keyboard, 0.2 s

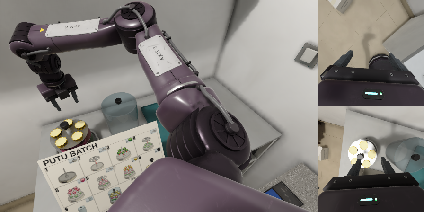R -373 443 460, -14 98 15, 72 0 69, 60. L -563 664 -123, -9 99 4, 40 0 92, 110. Base. Head -66 45. Camera 748, 0 70 71, 100 0 0

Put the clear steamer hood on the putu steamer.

R> d34 r17 w29 i5 q6 j5 x10 L> w1
